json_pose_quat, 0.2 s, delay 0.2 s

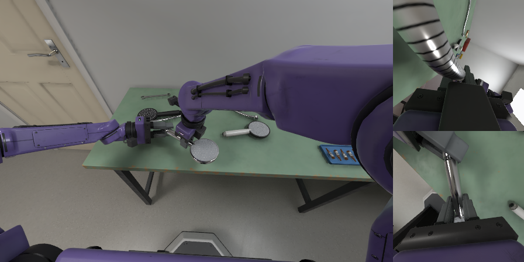R 443 55 99, 10 18 -98, 86 -52 0, 24. L 502 128 93, 29 -93 -22, 25 -15 96, 25. Camera 128 5 522, 65 3 -76, 5 -100 0
{"right": {"position": [0.443, 0.055, 0.099], "rotation": [0.053, -0.866, -0.489, -0.091], "gripper": 0.024}, "left": {"position": [0.502, 0.128, 0.093], "rotation": [0.625, 0.756, 0.192, 0.033], "gripper": 0.025}}

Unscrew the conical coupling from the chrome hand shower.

{"right": {"position": [0.444, 0.054, 0.100], "rotation": [0.051, -0.864, -0.492, -0.092], "gripper": 0.000}, "left": {"position": [0.498, 0.135, 0.086], "rotation": [0.336, 0.835, 0.391, -0.192], "gripper": 0.000}}
